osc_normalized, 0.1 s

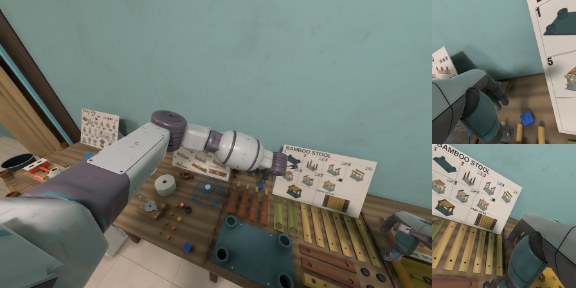R 487 -428 1023, 0 -1 -100, 94 -34 0, 50, tips 22 10 153, 22 106 154, 9 54 93. L 717 -18 911, -1 0 -100, -85 -53 1, 43, tips 21 -26 153, 33 -90 155, 9 -90 155. Base. Camera 127 28 1551, 76 27 -60, 34 -94 0

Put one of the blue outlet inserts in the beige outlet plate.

[0.000, 0.000, 0.000, 0.000, 0.000, 0.000, 0.16, 0.000, 0.000, 0.000, 0.000, 0.000, 0.000, 0.000, 0.000, 0.000, 0.003, -0.007, -0.036, -0.002, -0.005, -0.007, 0.27, 0.000, 0.000, 0.000, 0.000, 0.000, 0.000, 0.000, 0.000, 0.000, 0.000, 0.000, 0.000]
